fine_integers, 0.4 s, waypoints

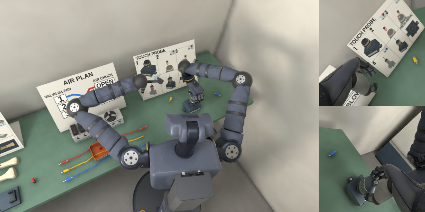R 459 -166 125, 0 0 -100, -71 -70 0, 48, tips 15 16 124, 22 80 125, 4 79 125, -13 74 122, -28 76 109. L 485 150 191, 0 0 -100, -100 2 0, 23, tips 15 -28 124, 23 -65 126, 6 -66 126, -10 -41 66, -21 -39 60. Base. Camera -262 183 1170, 53 -10 -84, -10 -99 5
45933,-16595,12509,-28964,12064,52,4850,1509,1611,12437,2159,7990,12550,396,7933,12522,-1273,7387,12180,-2788,7614,10891,48546,14996,19134,-22039,22379,-41,2288,1456,-2773,12430,2341,-6526,12585,609,-6597,12576,-965,-4051,6581,-2148,-3923,5959,0,0,0

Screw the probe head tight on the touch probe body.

45878,-16581,12507,-27075,15888,50,4003,1563,1908,12438,2158,7845,12554,391,7888,12527,-1274,7373,12178,-2781,7598,10891,48502,15018,19174,-22133,22275,-1,2242,1459,-2729,12429,2338,-6440,12491,611,-6604,12574,-966,-4057,6492,-2131,-3933,5959,-3,2,-8
